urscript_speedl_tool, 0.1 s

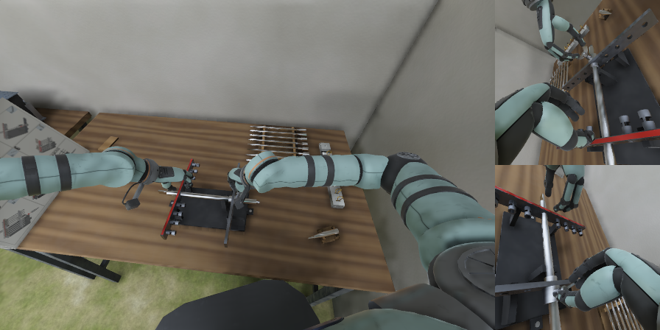R -22 515 335, 2 100 0, -61 2 79, 19, tips 19 23 105, 18 54 105, 3 55 106. L -201 512 345, -5 98 21, -92 4 -39, 26, tips 12 -20 104, 18 -59 105, 3 -59 105. Base. Camera 649, 1 76 65, 100 -1 0

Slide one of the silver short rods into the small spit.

speedl(in_tool([-0.005, -0.006, -0.036, 0.00, -0.01, -1.96]), a=5) # right
rq_move(250) # right
set_thumb([-0.006, 0.011, -0.007]) # right
set_index([0.000, 0.000, 0.000]) # right
set_middle([0.000, 0.000, 0.000]) # right
speedl(in_tool([-0.005, -0.003, 0.004, 0.00, 0.00, 0.00]), a=5) # left
rq_move(173) # left
set_thumb([0.000, 0.000, 0.000]) # left
set_index([0.000, 0.000, 0.000]) # left
set_middle([0.000, 0.000, 0.000]) # left
set_base([0.000, 0.000, 0.00])
